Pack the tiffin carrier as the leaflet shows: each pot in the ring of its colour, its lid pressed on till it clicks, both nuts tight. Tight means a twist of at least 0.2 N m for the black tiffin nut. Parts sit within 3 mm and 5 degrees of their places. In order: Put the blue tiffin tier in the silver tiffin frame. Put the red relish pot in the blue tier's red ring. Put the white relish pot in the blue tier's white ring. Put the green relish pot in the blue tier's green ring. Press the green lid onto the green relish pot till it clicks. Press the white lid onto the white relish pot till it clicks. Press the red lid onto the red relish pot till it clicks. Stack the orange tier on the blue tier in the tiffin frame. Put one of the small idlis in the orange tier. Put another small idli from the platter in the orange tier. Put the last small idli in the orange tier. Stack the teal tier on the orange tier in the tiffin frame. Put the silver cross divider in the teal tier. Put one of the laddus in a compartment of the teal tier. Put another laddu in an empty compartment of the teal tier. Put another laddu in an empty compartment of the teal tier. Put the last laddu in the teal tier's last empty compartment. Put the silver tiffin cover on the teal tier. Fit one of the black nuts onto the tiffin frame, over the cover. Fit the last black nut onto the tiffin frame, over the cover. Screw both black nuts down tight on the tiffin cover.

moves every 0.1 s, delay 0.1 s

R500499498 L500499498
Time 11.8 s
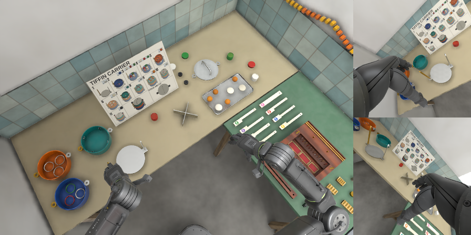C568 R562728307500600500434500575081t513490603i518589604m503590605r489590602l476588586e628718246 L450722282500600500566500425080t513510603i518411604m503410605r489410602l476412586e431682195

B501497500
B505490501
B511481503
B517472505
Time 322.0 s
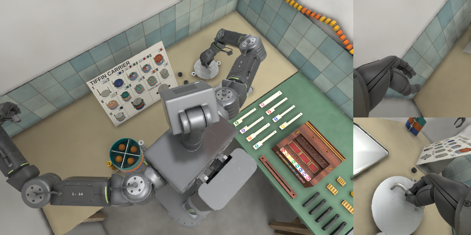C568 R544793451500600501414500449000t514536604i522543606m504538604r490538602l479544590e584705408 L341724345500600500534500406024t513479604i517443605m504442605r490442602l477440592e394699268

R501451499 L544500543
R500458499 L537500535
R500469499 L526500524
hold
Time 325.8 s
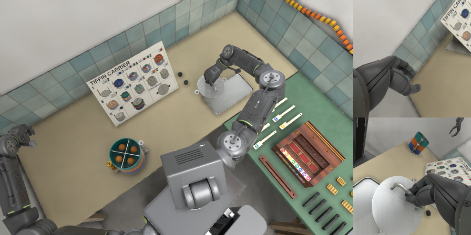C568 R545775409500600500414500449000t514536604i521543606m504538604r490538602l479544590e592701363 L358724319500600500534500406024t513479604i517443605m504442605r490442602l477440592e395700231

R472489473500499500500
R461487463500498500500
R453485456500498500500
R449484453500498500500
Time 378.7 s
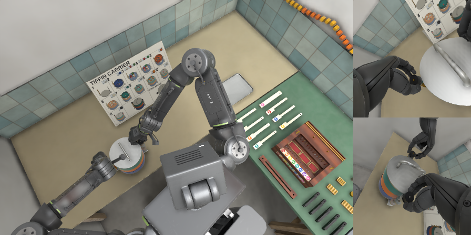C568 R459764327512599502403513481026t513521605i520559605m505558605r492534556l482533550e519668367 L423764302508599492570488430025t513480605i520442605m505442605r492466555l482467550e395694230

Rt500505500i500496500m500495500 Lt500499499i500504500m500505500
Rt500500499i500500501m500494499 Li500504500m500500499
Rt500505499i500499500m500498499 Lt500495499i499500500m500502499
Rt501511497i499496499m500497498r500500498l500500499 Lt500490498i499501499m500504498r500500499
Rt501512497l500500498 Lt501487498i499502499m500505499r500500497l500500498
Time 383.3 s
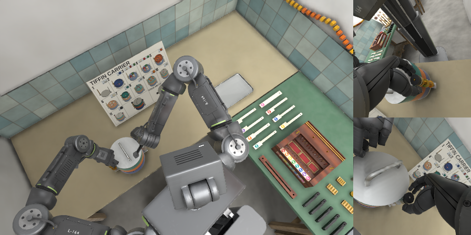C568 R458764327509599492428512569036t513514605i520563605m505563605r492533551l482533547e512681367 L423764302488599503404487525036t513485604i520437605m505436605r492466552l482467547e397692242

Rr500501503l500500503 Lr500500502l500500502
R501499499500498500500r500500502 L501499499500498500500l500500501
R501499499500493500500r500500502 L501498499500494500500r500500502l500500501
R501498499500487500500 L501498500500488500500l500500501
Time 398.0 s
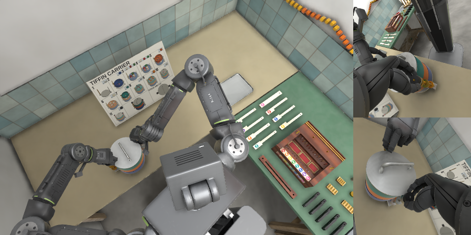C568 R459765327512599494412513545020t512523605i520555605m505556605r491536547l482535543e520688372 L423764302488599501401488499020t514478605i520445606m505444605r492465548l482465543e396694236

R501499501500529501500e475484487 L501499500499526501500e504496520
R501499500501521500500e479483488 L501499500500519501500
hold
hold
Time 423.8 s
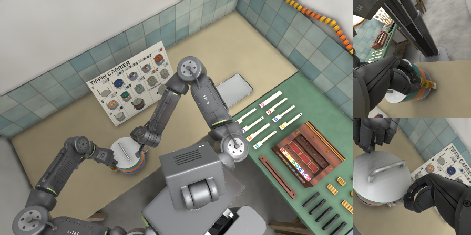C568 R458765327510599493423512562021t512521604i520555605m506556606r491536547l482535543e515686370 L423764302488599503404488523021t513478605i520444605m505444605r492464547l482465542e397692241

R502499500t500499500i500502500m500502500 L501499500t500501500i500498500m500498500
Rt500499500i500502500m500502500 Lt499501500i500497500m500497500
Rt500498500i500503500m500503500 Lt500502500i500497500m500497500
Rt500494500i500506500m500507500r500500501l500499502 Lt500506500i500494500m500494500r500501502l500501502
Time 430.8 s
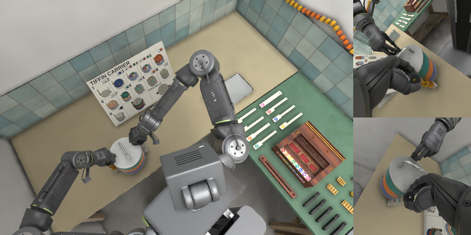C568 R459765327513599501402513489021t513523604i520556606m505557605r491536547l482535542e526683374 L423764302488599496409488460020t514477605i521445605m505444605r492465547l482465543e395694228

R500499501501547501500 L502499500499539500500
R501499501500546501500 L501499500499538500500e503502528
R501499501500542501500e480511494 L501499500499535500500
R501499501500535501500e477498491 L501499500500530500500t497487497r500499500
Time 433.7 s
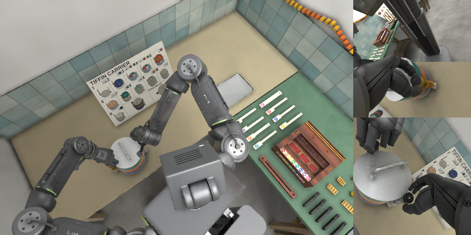C568 R459764327511599494415513551036t512515604i520563606m505563605r491534555l482533550e517682370 L423764302487599501401487512036t513485604i520436605m506436605r492466555l481466549e396692238

R501499499500455500500 L501499500501460500500
R501499499500448500500 L501499500501454500500
R502499499499444500500e519493505 L501499500500450500500e500490474
R502499499499443500500e517502506 L500499500501449500500
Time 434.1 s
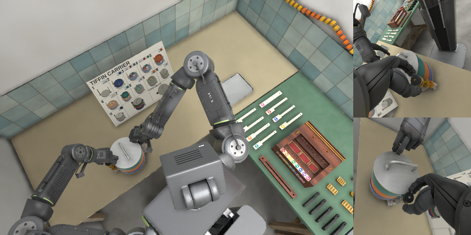C568 R459765327514599501401514503036t512515604i520563606m505563605r491534555l482533550e523678372 L423764302488599496406487467036t513485604i520436605m506436605r492466555l482467550e396690230

R501498500499445501500e514513507 L501499500501450499500
R500498500499450502500e508515506 L501499500501455499500e502493482
R499498499498456502500 L502499500501461499500e500499484
R500499499499455501500 L501499500501460500500e500505486
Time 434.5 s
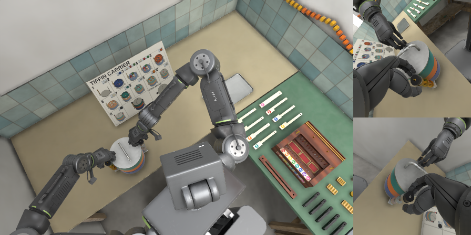C568 R459764327511599508417514446036t512515604i520563606m505563605r491534555l482533550e527682374 L423764302491599490437487423036t513485604i520436605m506436605r492466555l482467550e396687224

R501500498499451500500 L501499500500456500500
R501500498499445500500 L501499500500451500500
R502499498499442500500 L501499500501448500500
R502499498499442500500e476524494 L500499501502449500500
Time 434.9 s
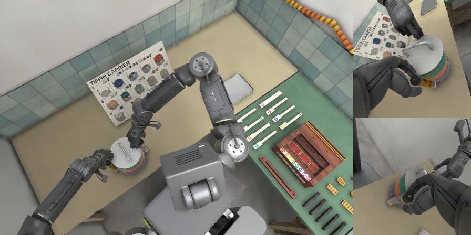C568 R459765327506599512458514410036t512515604i520563606m505563605r491534555l482533550e524691374 L423764302497599487481486403036t513485604i520436605m506436605r492466555l482467550e396689221

R502499498499445500500e472514491 L500498501502451500500
R501499498499451500500e471504489 L500499501502456500500
R501500499499458500500 L500500500501462500500
R502501500500467500500 L500500500501470501500
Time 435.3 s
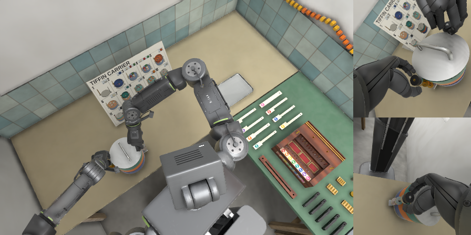C568 R459764327498599512516512402036t512515604i520563606m505563605r491534555l482533550e516694371 L423764302504599488534488407036t513485604i520436605m506436605r492466555l482467550e395692223

R502501500500475500500e483499492 L501500500500477501500
R501500500500484500500 L502500499500486501500
L502500500500493500500
hold
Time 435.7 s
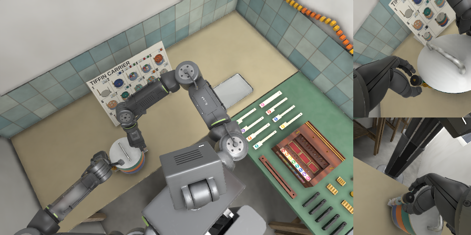C568 R459765327495599511543512410036t512515604i520563606m505563605r491534555l482533550e512694369 L423764302506599490556488418036t513485604i520436605m506436605r492466555l482467550e395694226

L501499500500499500500
L501499499
hold
Rt500505500i500495500m500496500 Lt500496500i500505500m500504500
Lm500505500
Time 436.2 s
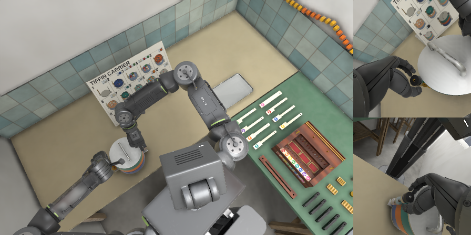C568 R459765327495599511544512411036t512515604i520563606m505563605r491534555l482533550e511694369 L423764302507599490557488419036t513485604i520436605m506436605r492466555l482467550e395694226

Rt500505500i500494500m500496500 Lt500496500i500505500m500505500
Rt500504500i500494500m500496500 Lt500497500i500505500m500505500
Rt500504500i500494500m500496500 Lt500497500i500505500m500505500
Rt500504500i500499499m500496500 Lt500497500i500506500m500503500
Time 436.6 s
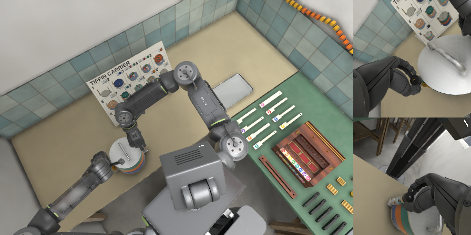C568 R459765327495599511544512411024t513521605i520557606m505558605r491534555l482533550e511694369 L423764302507599490557488419025t513481604i520443606m506443605r492466555l482467550e395694226

Rt500501500i500497499m500499500 Lt500497501i500500499m499500500
Rt500505499i500494499m500498499r500500499 Lt500501500i500502499m500502499
Rt501510497i499492498m500496498r500500498l501500498 Lt500496499i499505499m500504499
Rt501512497i499491498m500494498r500500497 Lt500492498i499507499m500506498r500500498l500500498
Rt501511497 Lt501489497i499508498m499507497
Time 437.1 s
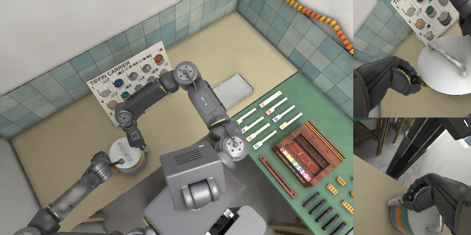C568 R459765327495599511544512411021t513523604i520556606m505557605r491534553l482533548e511694369 L423764302507599490557488419021t513478604i520445606m506444605r492466554l482467549e395694226

Rr500500498l501500498 Lr500500497l501500498
R502500500501502500500r500500498 L501500499500502500500m500506498l501499498
R501500500501507500500r500500498l500500498 L501500500500507500500r500500498
R501499500500514500500 L501499500500513500500r500500498l500500498
R501499500500523501500r500500498l500500498e511496505 L502499500500521500500r500500498l500500498
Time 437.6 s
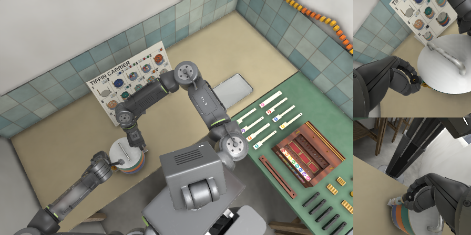C568 R459765327496599512538512408021t512523604i521556606m505557605r492533551l482533546e512693370 L423764302506599490552488415020t513478604i520446605m505445605r492466551l483467546e395694225

R501499500500531501500 L502499500500528500500
R501499500500538501500 L502499499500535500500t499492498m500505498r500500498l500500498e501491487
R501500500500543500500r500501498l500501499 L502499499500540500500t499494499i499505499m500504499l500499498
R500500500500546500500e521488507 L502499499500543500500t499493499r500499498
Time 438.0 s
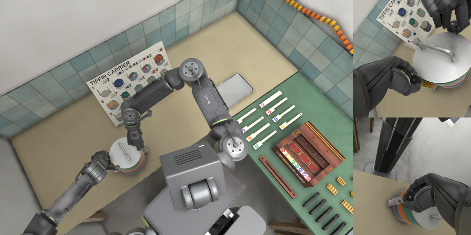C568 R459765327500599513500513401021t512523604i521555606m505557605r492533549l482533544e519691372 L423764302502599488518487402021t513478604i520445605m505444605r492467549l482466544e396691221

R500499500500548500500 L502499499500544500500t500491498i499506498m500506498
R500499500500548501500e515475502 L501500499501544500500t501490498i499507498l500499500e501495501
R501499500500547501500 L501500500501543500500r499499499
R501499500500545501500t503510497r500501499l500501499e511479500 L501499500500542500500
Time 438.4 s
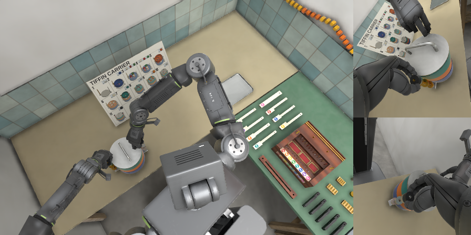C568 R459765327507599512450513415020t512523604i521556606m505557605r492534548l482534544e524684373 L423764302495599488470487406020t513478604i520445605m505444605r492465548l482465543e396689221

R501499500499544501500e512492502 L501499500500541500500r500499499
R501499500499541501500e512504504 L502500500500539499500
R501500500500540501500 L502500499500537499500
R501500500500541501500 L502500499500538500500
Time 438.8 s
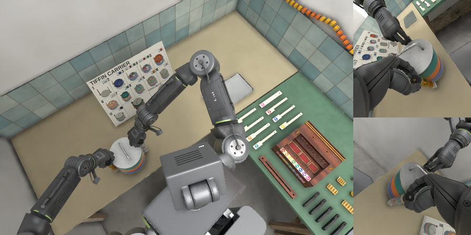C568 R459765327511599507416513447020t512523604i521556606m505557605r492535547l482535543e527683374 L423764302491599491432487428020t514478604i520445605m506445605r492465547l482465543e396690224

R500499500500543501500 L502499499500540500500
R500499501500545501500 L502499499500542500500t498490497r499499500
R500499501500547501500 L501499499500543500500
R501499501500548501500 L501500499500544500500e502504529
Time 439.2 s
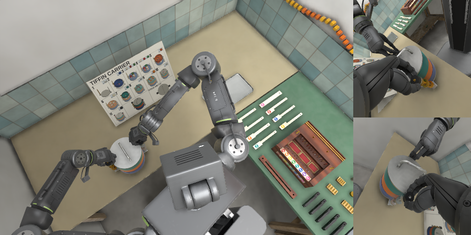C568 R459765327513599501401513493021t513523604i521556606m505556605r492535547l482535543e528688375 L423764302488599496407487466020t513478604i520446605m505445605r491464547l482465543e395694230

R501499500501546501500t503510497i497491497r500501500e482513496 L501500499500543500500
R501499501501542501500e479507494 L501499500500539500500
R501499500501535501500e478501493 L501499500500533500500e503498523
R501499500500528500500e480494493 L501499500500526500500e504493522
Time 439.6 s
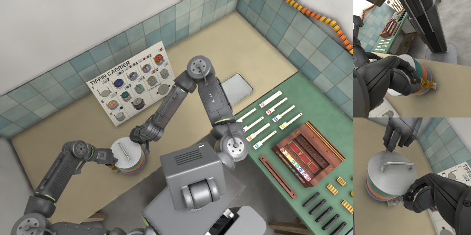C568 R459765327512599495409512540021t514522604i520555605m505555605r492536547l482535543e522692374 L423764302488599502401488510020t513478604i520446605m506445605r491464547l482465543e396694238

R501499500500520500500e483491493 L501499500499518501500
L501499500499510501500
hold
Rt501511497i499492498m500497498
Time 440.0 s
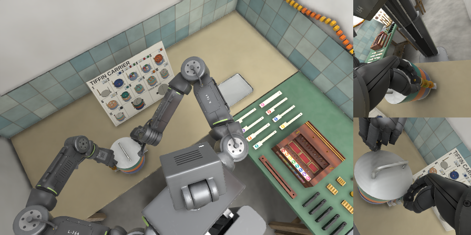C568 R459765327511599493418513555021t514522604i520555605m505555605r492536547l482535543e518690372 L423764302488599503404488525020t513478604i520446605m506445605r491464547l482465543e397693242

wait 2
Rt500507499i499495499m500498500 Lt500494499i499504499m500503499
Rt500501500i500499500m500499500e497492498 Lt500499500i500501500m500501500
Rt500499500i500501500m500501500 Lt500501500i500499500m500499500
Rt500499500i500501500m500502500 Lt500501500i500499500m500498500
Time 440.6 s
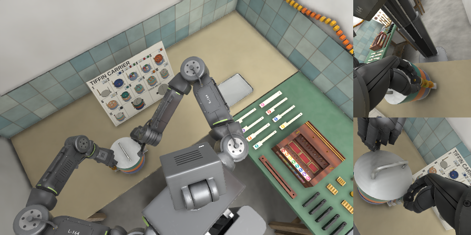C568 R459765327511599493418512555023t513521604i520556606m505556605r492536547l482535543e518688371 L423764302488599503404488526022t514479604i521445606m506444606r491464547l482465543e397692242

Rt500498500i500502500m500502500 Lt500502500i500498500m500498500
Rt500498500i500503500m500503500 Lt500503500i500498500m500497500
Rt500495500i500507500m500505500r500500501l500499502 Lt499506500i500492500m500494500r500501502l500501502
Rt500496500m500505500r500499503l500499503 Lt499504500i499493500r500502503l500502503
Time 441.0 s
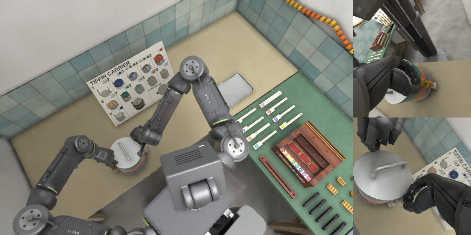C568 R459765327511599493418513555028t513519604i520559606m505559605r492536547l482535543e517688371 L423764302488599503404488526027t513482604i521442606m506441605r491464547l482465543e397692242

Rr500497504l501498503 Li499496500r500502505l501503503
Rr500499505l501499504 Lr500501504l501501503
R501499499500498500500 L501499499500499500500r500500503l501501502
R501499499500493500500r500501503l500500503 L501499499501494500500r500499503
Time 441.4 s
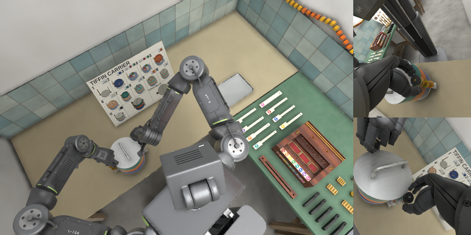C568 R459765327511599493418513555036t513515604i520564606m505563605r492534552l482533547e517688371 L423764302488599503404487526036t513485604i520436606m506437605r491466552l482467547e397692242

R501498499500486500500r500500502 L501498500501488500500r500500502l500500501
R501498499500477500500e513493504 L501498500500480500500l500500501e498497488
R501499499500469500500t499500500r500500501 L501499500500473500500r500500501
R501499499500460500500r500500501e518487504 L501499500500465500500r500500501l500500501
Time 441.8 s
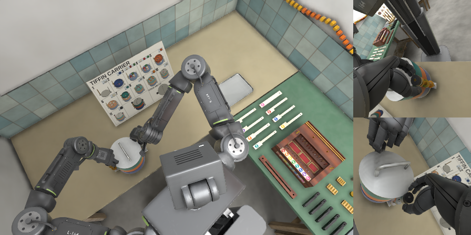C568 R459764327512599495409513540036t513515604i520564606m505563605r492534555l482533550e521686372 L423764302487599501401487511036t513485604i520436606m506437605r491466555l482468549e396692238

R501499499500453500500 L501500500500458500500e498494477
R501499499499447500500 L501499500501453500500
R502499499499444500500e510486500 L500499500501451500500
R501498500499445501500e508496502 L500499500501452500500
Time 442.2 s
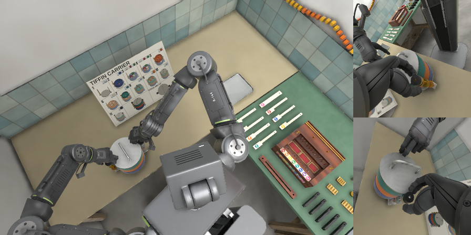C568 R459765327514599502402514488036t512515604i520564606m505563605r492534555l482533550e525680373 L423764302487599495407487465036t513485604i520436606m506437605r491466555l482468550e396689230

R500498500499448501500e503504503 L501499500501454499500e501492478
R500499499499451501500 L502499500501456499500e500498480
R500499499499451501500 L501499500501457499500e500503482
R500499498499448501500 L501499499501455500500e500503484
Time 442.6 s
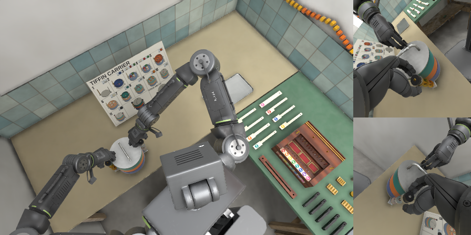C568 R459764327511599509425514436036t512515604i520564606m505563605r492534555l482533550e526682373 L423764302491599490437487423036t513485604i520436606m506437605r491466555l482468550e396687224

R501500498498444500500 L501499500501452500500e500510488
R502499498498442500500 L501499500501449500500
R502499498498442500500 L500499501501449500500
R502499498499444500500e473513491 L500498501501451500500
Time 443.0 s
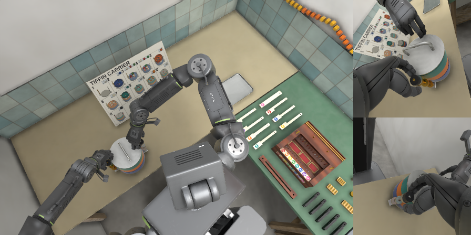C568 R459764327504599513476513404036t512515604i520564606m505563605r492534555l482533550e522692373 L423764302497599487485487402036t513485604i520436606m506437605r491466555l482468550e396690220

R502500499499449500500 L500498501502455500500
R502500499500456500500e472501488 L500499501502461500500
R501500500500464500500e475494488 L501500500501468500500
R501500500500472500500e479490489 L501500500501475500500
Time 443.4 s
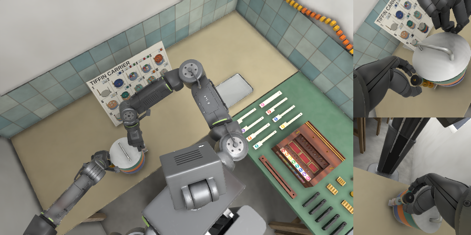C568 R459765327497599511531512406036t512515604i520564606m505563605r492534555l482533550e513693370 L423764302504599488533488407036t513485604i520436606m506437605r491466555l482468550e395694222

R501501500500480500500 L501500500500483500500
L501500499500490501500
hold
hold
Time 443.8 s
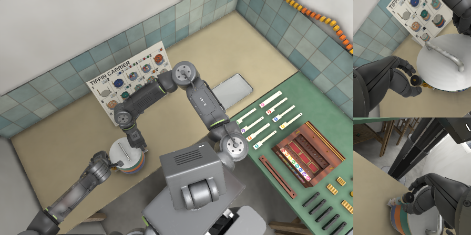C568 R459765327495599510551511415036t512515604i520564606m505563605r492534555l482533550e509692368 L423764302506599490551488415036t513485604i520436606m506437605r491466555l482468550e395695224

hold
L502500500
R501499500
Rt500502500i500497499m500499500 Lt500498500i500503500m500502500
Rt500505500i500493499m500496500 Lt500495500i500506500m500506500
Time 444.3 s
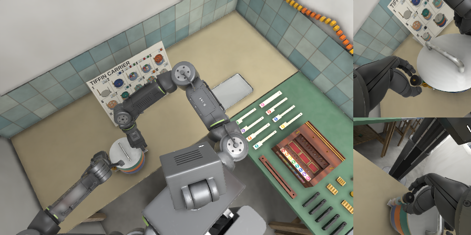C568 R459765327495599510551512415035t512515604i520563606m505563605r492534555l482533550e509692368 L423764302505599490551488415035t513485604i520437606m506437605r491466555l482468550e395695225

Ri500494500 Li500507500
Rt500504500i500496500m500496500 Lt500496500i500507500m500506500
Rt500504500i500495500m500496500 Lt500496500i500507500m500506500
Rt500504500i500495500m500496501 Lt500496500i500502499m500501499
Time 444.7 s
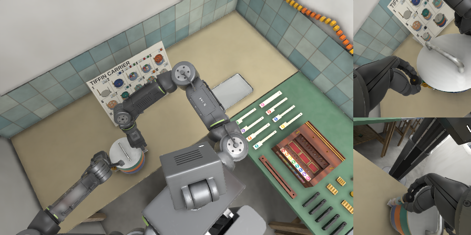C568 R459765327495599510551512415025t512521604i520557605m505558605r492534555l482533550e509692368 L423764302505599490551488415023t513480604i520444606m506443606r491466555l482468550e395695225

Rt500504500i499500500m500499501 Lt499500500i500503499m500502499
Rt500502499i499498499m500500499 Lt500496499i499505499m499504499l501499500
Rt501506498i499495498m500497498r500500499l500500499 Lt501491498i499508498m499507498r500500498l501499499
Rt501511497i499493498m500495498r500500497l501500498 Lt501488497i499509497m500508497l501500498
Rm500494498 L501499499r500500497l501500498
R501499499501504501500i499493499r500500498l501500498 L501499499500504500500i499508498l501500498
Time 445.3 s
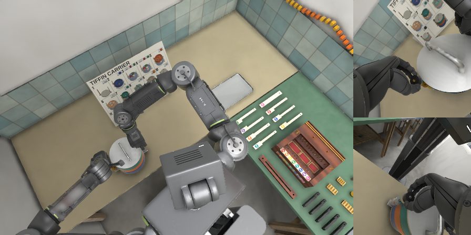C568 R459765327495599510551512415021t513523604i520556605m505557605r492534553l482533548e509692368 L423765302505599490551488415020t513479604i520446605m505445605r491466554l482467548e395695225

R501499499501510501500r500500498l500500498 L501499499500509500500r500500498l500500498
R501499499500518501500r500500498 L501499499500516500500m499506498r500500498l500500498
R501499500500526500500r500500498l500500498e512498506 L502499499500522500500
R500499500500534500500 L502499499500529500500r500500498l500500498
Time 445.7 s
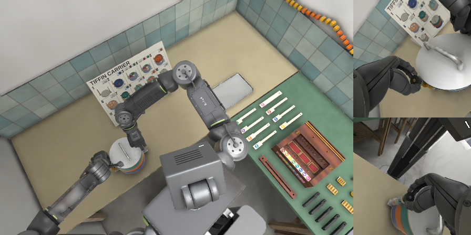C568 R459765327495599511540512409021t512523604i520556606m505557605r492534551l482533546e512691369 L423764302504599489542488410020t513478604i521446606m505445605r492466551l482467546e395694223

R500499500500540500500r500500498l500501498e519493508 L502499499500534500500
R500500500500545501500 L501499499500537500500r500499498l500499498
R500500500500547501500e521485507 L501499499500539500500e502488498
R500499500500548501500r499501498l500501499 L501499499500540500500
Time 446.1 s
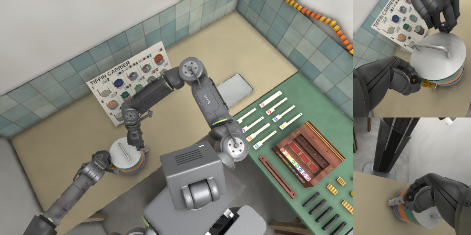C568 R459765327501599513497513401021t512523604i520556606m505557605r492534549l482534544e519688372 L424764302500599488505488401020t514478604i521446606m505444605r492465549l482467544e396692220

R500499500500547500500 L501499499500540500500r500499498l500499500
R500499500499547500500e512477500 L501499499500540500500
R500499500499546501500e510481499 L501499500500539499500
R500499501500543501500e508484499 L501499500500537499500
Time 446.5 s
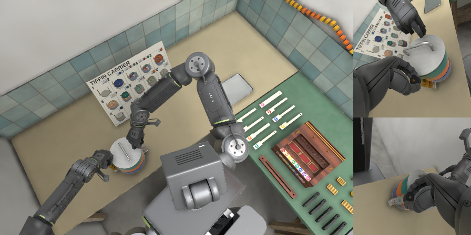C568 R459765327508599511447513417021t512523604i520556606m505557605r491535547l482535543e523681372 L424764302494599488462487409020t513478604i521446606m505444605r492464547l482465543e396689222

R500499500500539501500i499493498r500501499 L501499500501533499500
R501500500500536501500 L501499500501530500500
R501500500500534501500 L501500500500528500500t498490498r500499500l500499499
R501500500500536500500 L501500500500530500500
